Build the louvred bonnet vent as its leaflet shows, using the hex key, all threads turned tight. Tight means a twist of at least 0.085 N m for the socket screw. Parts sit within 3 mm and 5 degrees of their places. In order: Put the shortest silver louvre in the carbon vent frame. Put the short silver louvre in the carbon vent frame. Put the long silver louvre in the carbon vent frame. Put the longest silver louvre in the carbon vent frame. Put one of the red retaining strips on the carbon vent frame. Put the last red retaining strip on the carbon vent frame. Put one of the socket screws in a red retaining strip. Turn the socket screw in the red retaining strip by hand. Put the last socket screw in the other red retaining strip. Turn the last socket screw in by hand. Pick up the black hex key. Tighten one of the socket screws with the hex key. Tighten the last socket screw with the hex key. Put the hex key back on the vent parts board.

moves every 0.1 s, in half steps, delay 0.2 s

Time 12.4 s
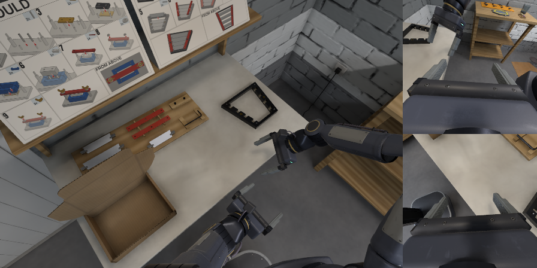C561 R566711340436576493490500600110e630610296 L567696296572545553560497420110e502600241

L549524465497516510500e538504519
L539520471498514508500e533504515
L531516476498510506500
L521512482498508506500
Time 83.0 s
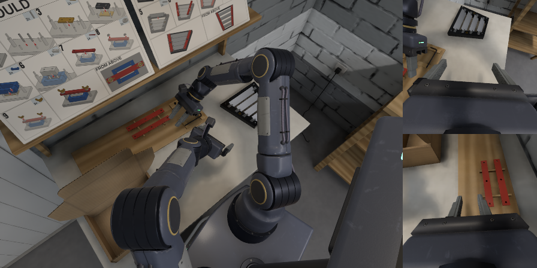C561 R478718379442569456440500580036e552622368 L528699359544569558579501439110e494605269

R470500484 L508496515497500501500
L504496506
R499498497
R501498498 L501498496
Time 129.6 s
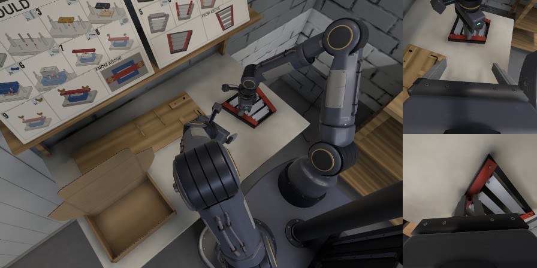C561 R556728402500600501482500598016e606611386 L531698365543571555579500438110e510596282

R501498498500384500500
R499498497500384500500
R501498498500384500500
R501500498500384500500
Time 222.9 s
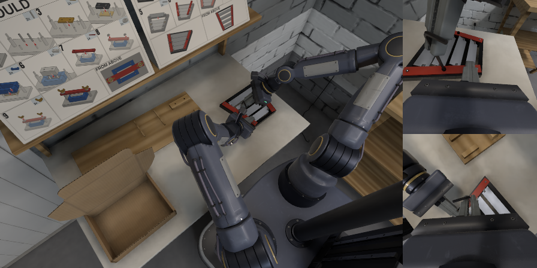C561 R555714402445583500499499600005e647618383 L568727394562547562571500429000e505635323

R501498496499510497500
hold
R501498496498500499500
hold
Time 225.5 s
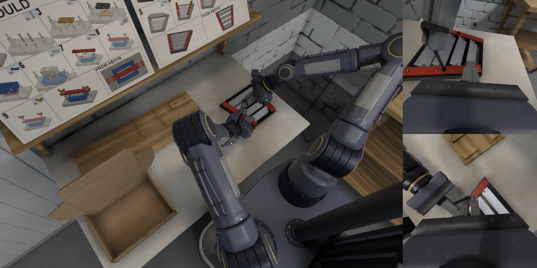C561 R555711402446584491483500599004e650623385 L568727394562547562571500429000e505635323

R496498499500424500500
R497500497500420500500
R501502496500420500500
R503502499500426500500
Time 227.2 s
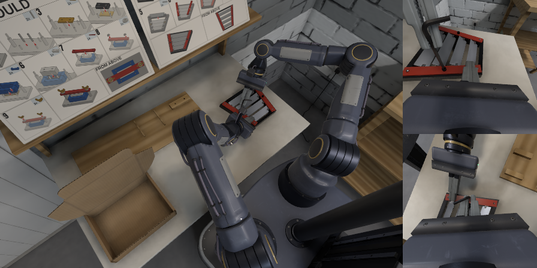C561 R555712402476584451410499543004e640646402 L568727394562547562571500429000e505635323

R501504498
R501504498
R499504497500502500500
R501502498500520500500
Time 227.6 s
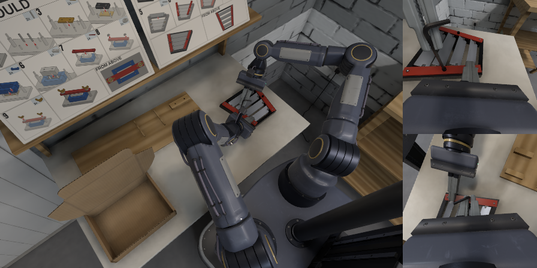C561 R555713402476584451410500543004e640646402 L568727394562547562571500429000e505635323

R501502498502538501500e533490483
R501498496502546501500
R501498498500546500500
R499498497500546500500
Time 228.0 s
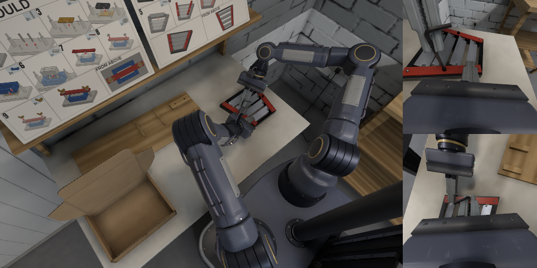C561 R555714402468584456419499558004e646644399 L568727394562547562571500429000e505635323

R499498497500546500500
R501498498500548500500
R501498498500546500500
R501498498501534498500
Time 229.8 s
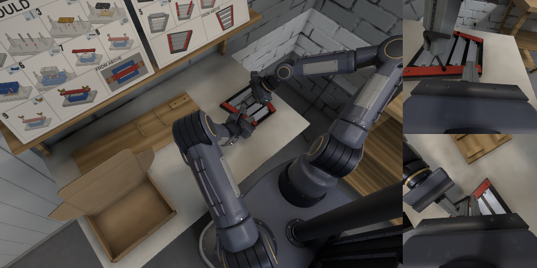C561 R555714402445583499496499600004e648619383 L568727394562547562571500429000e505635323

R503496497499512497500
hold
hold
hold
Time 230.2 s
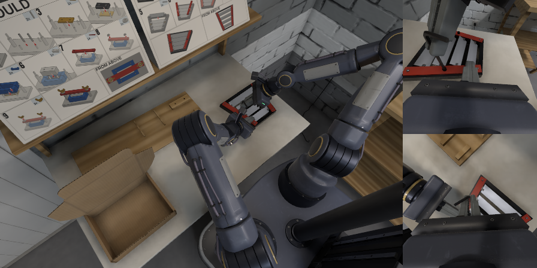C561 R555714402445584504507500600004e645615381 L568727394562547562571500429000e505635323

hold
hold
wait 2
R501498498501482498500
R501496498502464501500e540556526
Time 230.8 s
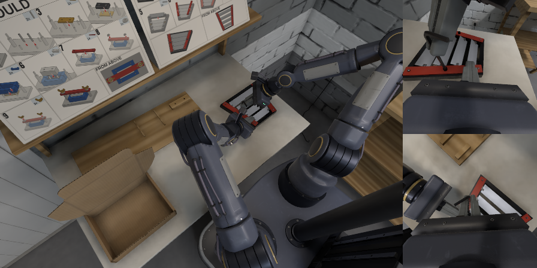C561 R555714402446584504507500600004e644615381 L568727394562547562571500429000e505635323

R501496498502470501500
R500498500500484500500
R500496500501492498500
R501494498502492501500
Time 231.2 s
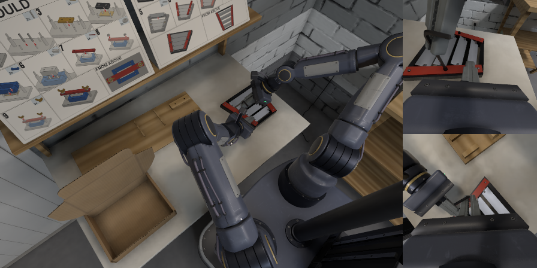C561 R555713402446584493488500599004e650623385 L568727394562547562571500429000e505635323

R501492498502498501500
R501492498
R499490497500502500500
R499492497
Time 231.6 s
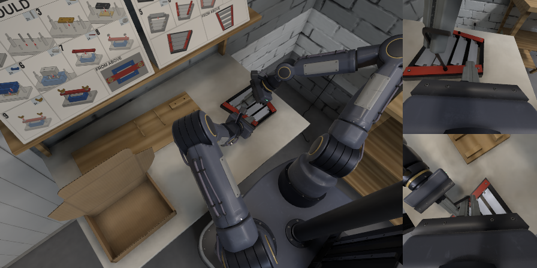C561 R555712402446584493486500599004e650623385 L568727394562547562571500429000e505635323

R501494496
hold
hold
R499498497
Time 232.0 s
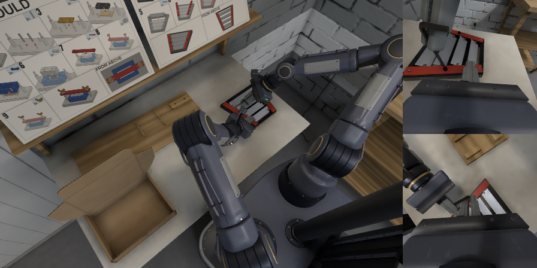C561 R555711402446584493486500599004e651622384 L568727394562547562571500429000e505635323

hold
hold
R501498498500490500500
R499498497500476500500
R499498497500454500500
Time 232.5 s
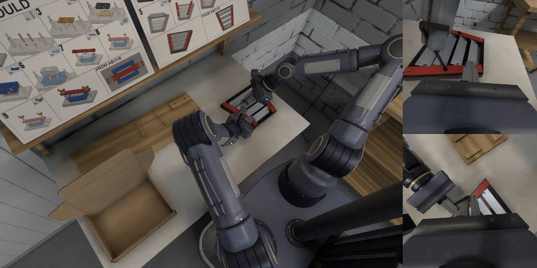C561 R555711402446584491484500599004e651623385 L568727394562547562571500429000e505635323

R499498496500434500500
R499500496500424500500
R499500496500420500500
R501500496500420500500e454562550
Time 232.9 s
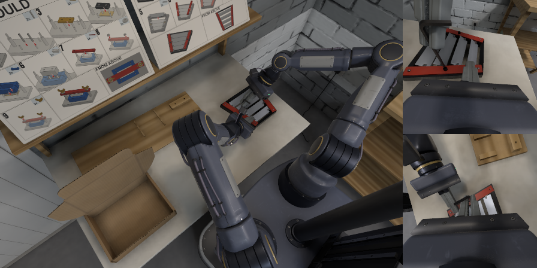C561 R555711402455584470444500583004e651636393 L568727394562547562571500429000e505635323

R503500497500428500500
R504500499501446498500
R503500499503464499500
R503500499502482501500
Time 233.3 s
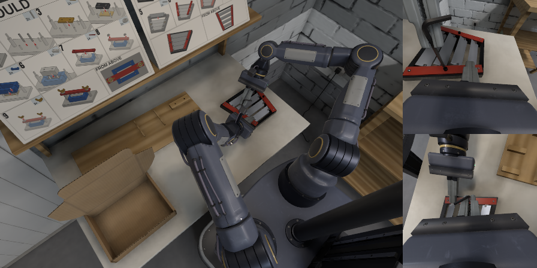C561 R555711402475584451410500545004e641646402 L568727394562547562571500429000e505635323

hold
R501498498
hold
hold
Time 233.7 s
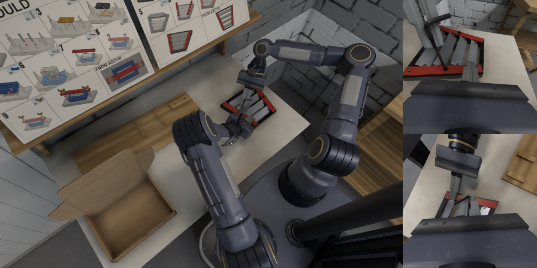C561 R556712402479584450407499537004e639647403 L568727394562547562571500429000e505635323

R499500497494500500500
R499502496487500502500
R499504496
R501504498
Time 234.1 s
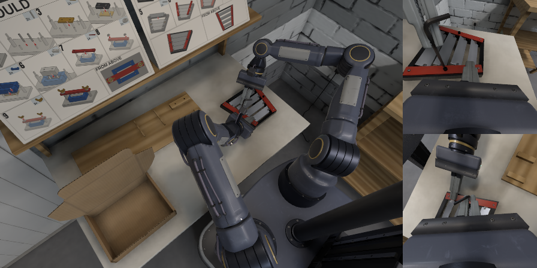C561 R556712402479581446407500537004e639649403 L568727394562547562571500429000e505635323

R501504498
R499504497
R499504497
R499502497500504500500
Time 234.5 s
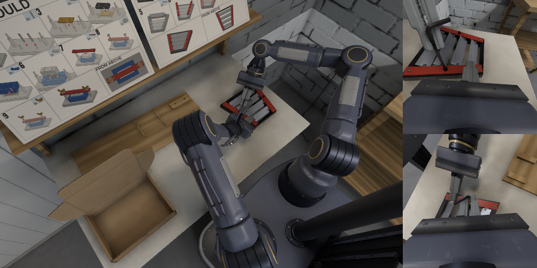C561 R556713402478581445407501537004e639650404 L568727394562547562571500429000e505635323

R501502498500518500500
R501500498500532500500e537496485
R501498498502540501500
R501498498502542501500
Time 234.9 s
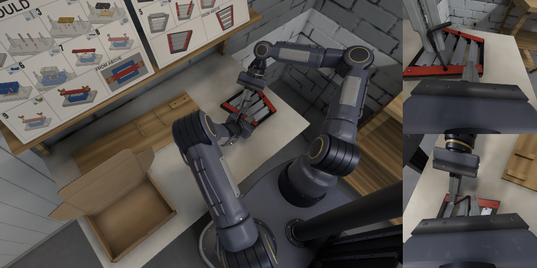C561 R556714402472580448412501548004e642650402 L568727394562547562571500429000e505635323

R501498498500540500500
R501498498500540500500
R501498498500530500500
R501498498501518498500
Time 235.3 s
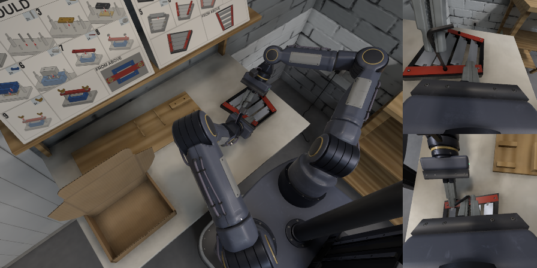C561 R556714402457580458430500571004e650646397 L568727394562547562571500429000e505635323

R501498498501510498500
hold
hold
hold
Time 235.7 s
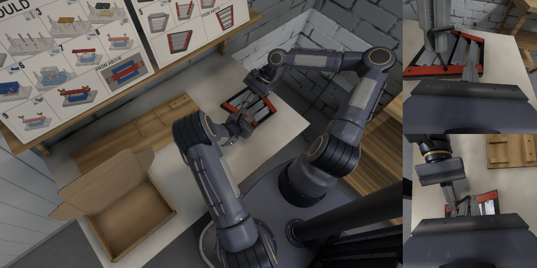C561 R556714402454580462436500577004e652644396 L568727394562547562571500429000e505635323

hold
hold
hold
hold
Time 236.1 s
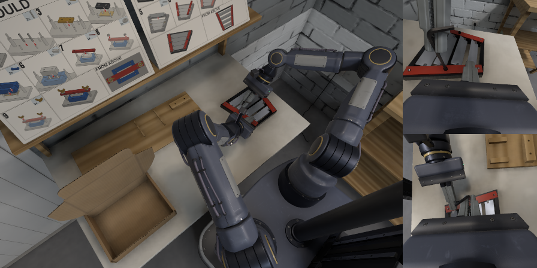C561 R556714402454580462437500577004e652644396 L568727394562547562571500429000e505635323

R501498498501518498500
R501496498501536498500
R501496498501544498500
R501496496501544498500
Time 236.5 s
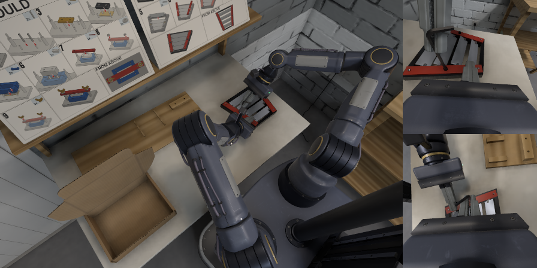C561 R555714402450580468446500584004e654641393 L568727394562547562571500429000e505635323

R501496496501544498500
R501496496500544500500
R501496498500532500500
R501496498501520498500
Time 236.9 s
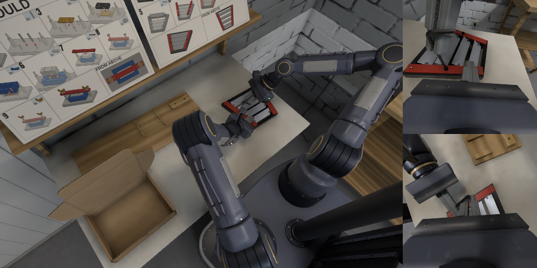C561 R556714402442580484474500597004e655631387 L568727394562547562571500429000e505635323

R501496498501510498500
R501496498
hold
hold
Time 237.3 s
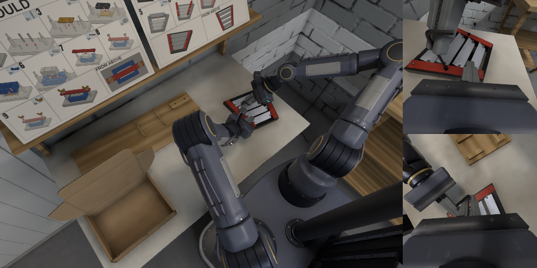C561 R556714402441580489483500598004e654628386 L568728394562547562571500429000e505635323

hold
hold
hold
R501496496500512500500
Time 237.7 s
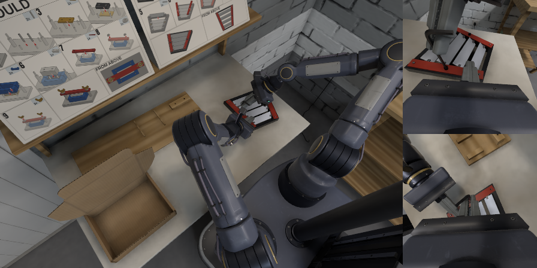C561 R556714402442581490483500599004e654628386 L568728394562547562571500429000e505635323

R501496498500520500500
R501496496500516500500
R501496496498502499500
R501496496498476499500
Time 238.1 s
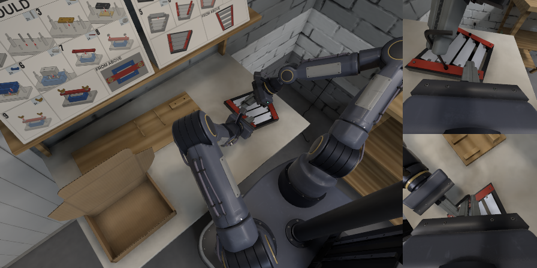C561 R555714402441580495492500600004e653624384 L568728394562547562571500429000e505635323

R501496498500454500500e523570533
R501496498500462500500
R501496498500482500500
R501496498500492500500
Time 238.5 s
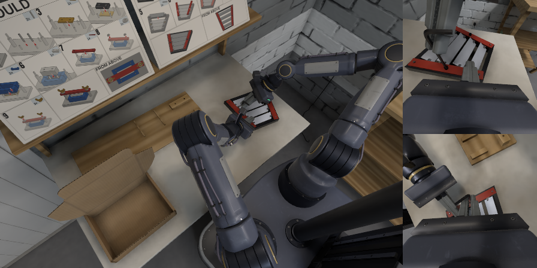C561 R556714402444581481468501595004e655633389 L568728394562547562571500429000e505635323

R501494498500492500500
R501492498
R499492496500500500500
R499490497
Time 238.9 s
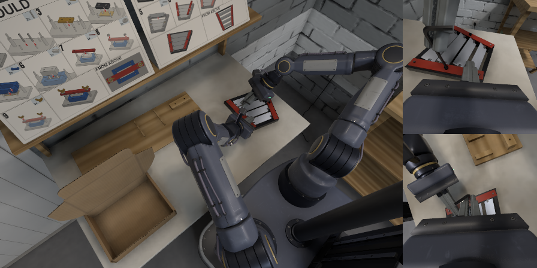C561 R556713402445581478465501594004e655635389 L568728394562548562571500429000e505635323

R499490497
hold
hold
hold
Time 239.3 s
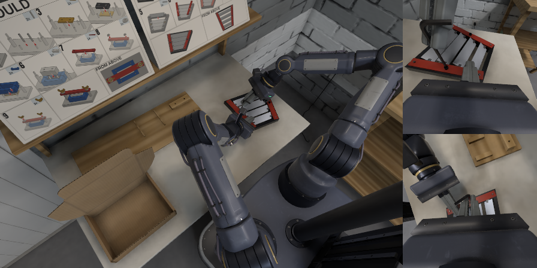C561 R556711402445581479465501594004e655634389 L568728394562548562571500429000e505635323

R501494498 L498494493499508502500
R503490499500498500500 L497482491499518502500
R514484502499486502500 L494468485500526500500
R529480509499470502500 L495464484500532500500
R548478520499448502500 L497480484500528500500
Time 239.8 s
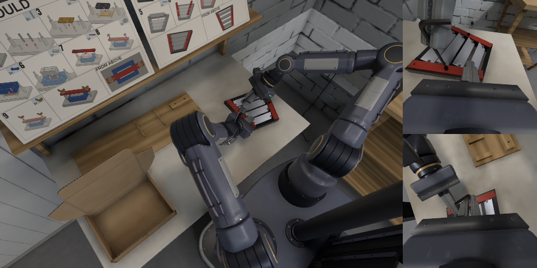C561 R556710402445581478464501593004e656634388 L568725393567548557564500424000e503633321

R567478526499428504500 L498498487499520502500
R578486532497416503500 L497510491
R582494533497414501500e465554543 L499510496
R586506534496410501500e454554546 L499506497
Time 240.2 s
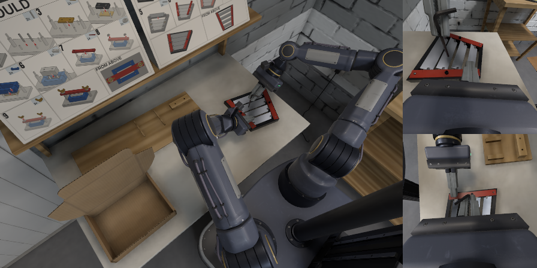C561 R569706408460579454424500565004e657644393 L567723391575549544550500414000e505631321

R585514536496414501500
R572522532496426499500e448516531
R555524524498442499500e453494521
R534520513500464500500e467488512
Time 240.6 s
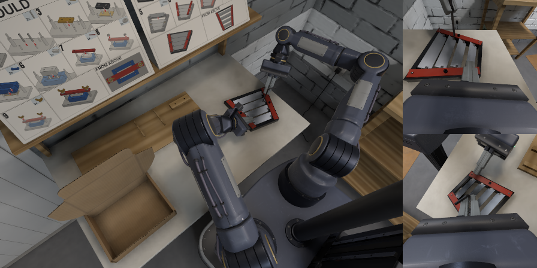C561 R585708415489577437401499517004e648652400 L567724391575549544550500414000e505632322

R515514505501484498500e482492505
R504508499e491496503
hold
hold
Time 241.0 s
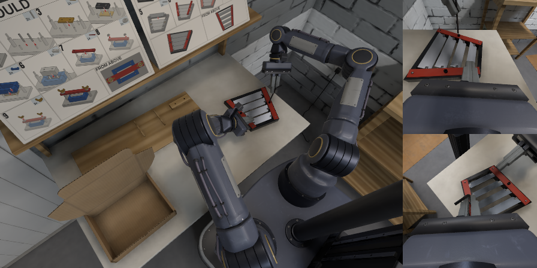C561 R591712418503576435400500495004e643650402 L567724391575549544550500414000e505632321

hold
hold
R501498496498500499500 L501500498
R501500496496500501500e491498503 L501504498
R501502498e487490502 L499508496
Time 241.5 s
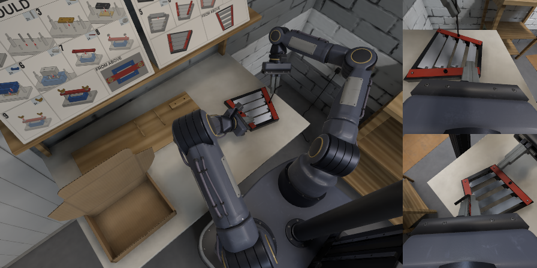C561 R591712418504576436400500495004e643650402 L567724391575549544550500414000e505632322

Re489488501 L499510496
R501502498 L501510496
R501504496 L501510498
R501504496 L499510497
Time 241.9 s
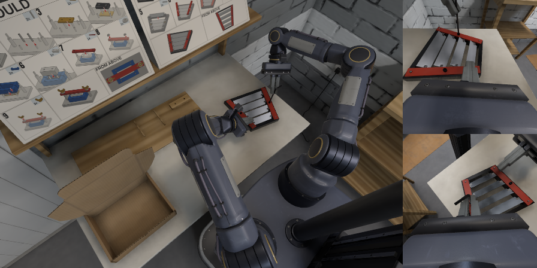C561 R591713418503575434400500495004e642648402 L567726391575549544550500414000e505634322

R499502497500504500500 L499508497
R499502496500524500500 L499506497
R499502496500546500500 L499506497
R501502496500560500500
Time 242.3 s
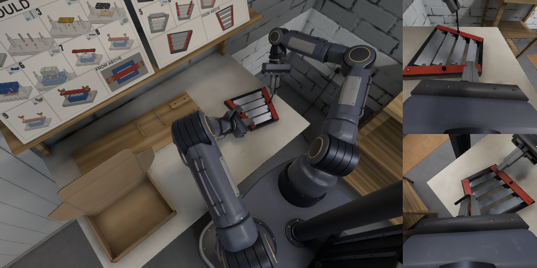C561 R591713418499575434400500501004e643648402 L567727391576548544550501414000e504635323

R501502496500562500500
R501504496500560500500 L499506496
R501504496501560498500
R499504496501544498500
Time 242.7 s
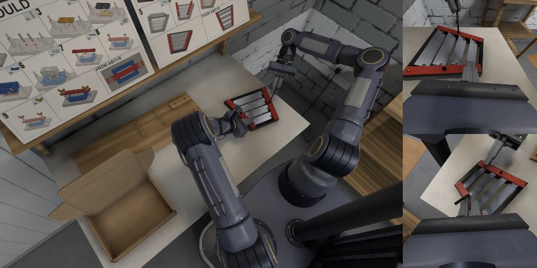C561 R591713418471575441410499544004e654644395 L567727391576548544550501414000e504636323

R499504496501528498500e526494479
R501502498499512497500
hold
hold
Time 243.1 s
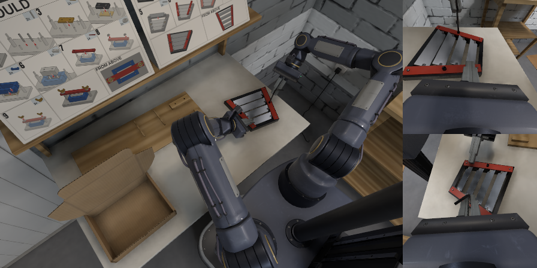C561 R591713418459575448422500562004e660642390 L567727391576548544550501414000e504636323

hold
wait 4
R501504496503518499500
R501504496503536499500
R501504496500544500500
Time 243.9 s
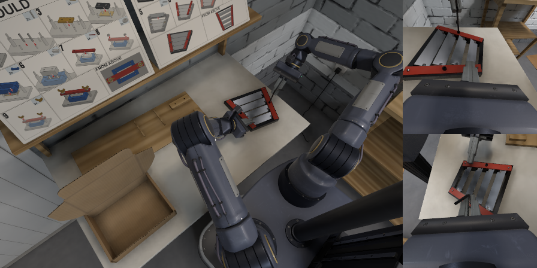C561 R591713418458575449423500563004e661641389 L567727391576548544550501414000e504636323

R501502496499544497500
R499502496501544498500
R501502496501542498500
R501498496500530500500
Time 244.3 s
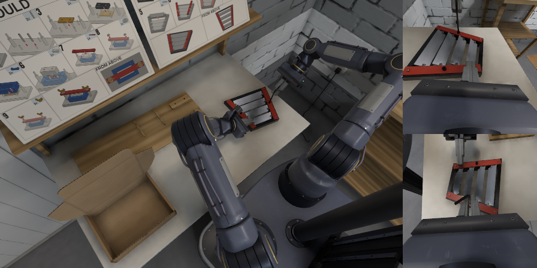C561 R591714418443575467450500586004e666635381 L567727391576548544550501414000e504636323

R501498496498518499500
R501498496498508499500
hold
hold
